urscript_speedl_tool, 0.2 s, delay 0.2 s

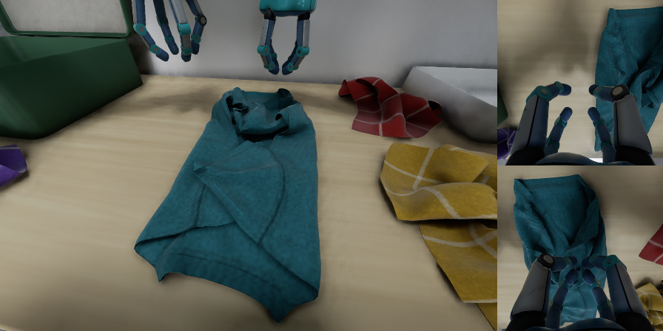R 59 85 363, 0 100 3, 58 2 -81, 15, tips 0 -15 120, 12 0 119, 0 13 119, -13 0 119. L -122 57 367, 2 100 8, 81 -7 59, 40, tips 0 26 123, 26 0 123, 0 -27 123, -26 0 123. Base. Head 5 42. Camera 982, 0 67 74, 100 0 0

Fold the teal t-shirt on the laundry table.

speedl(in_tool([0.022, -0.037, 0.059, -0.02, -0.02, 0.00]), a=5) # right
rq_move(196) # right
set_thumb([0.000, 0.000, 0.000]) # right
set_index([0.000, 0.000, 0.000]) # right
set_middle([0.000, 0.000, 0.000]) # right
set_ring([0.000, 0.000, 0.000]) # right
speedl(in_tool([0.000, 0.000, 0.000, 0.00, 0.00, 0.00]), a=5) # left
rq_move(174) # left
set_thumb([0.000, 0.000, 0.000]) # left
set_index([0.000, 0.000, 0.000]) # left
set_middle([0.000, 0.000, 0.000]) # left
set_ring([0.000, 0.000, 0.000]) # left
set_base([0.000, 0.000, 0.00])
set_head([0.00, 0.00])
